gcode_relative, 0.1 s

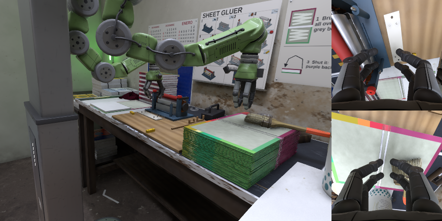R 447 -393 1037, 0 -1 -100, 98 22 0, 14, tips 18 -15 147, 18 15 147, -18 15 146, -18 -15 146. L 448 158 975, 3 -1 -100, -96 27 -4, 40, tips 18 28 146, 18 -28 147, -18 -28 146, -18 28 146. Base. Camera -251 -766 1185, 63 74 -25, 77 -64 5

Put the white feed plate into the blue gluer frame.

T1 G91 G1 X0.0 Y0.0 Z0.0 A0.0 B0.0 C0.0 S13.4
T2 G91 G1 X-9.4 Y-2.6 Z-19.2 A0.5 B0.2 C4.6 S39.5
